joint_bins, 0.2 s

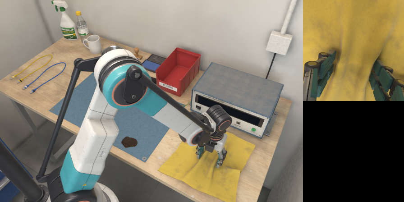R joints 32 32 147 0 90 -32, 483 -277 20, 0 0 -100, 0 -100 0, 74. Torso joints 112. Camera -103 -418 976, 56 40 -73, 53 -85 -6

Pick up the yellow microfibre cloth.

128 128 128 128 128 128 137 128
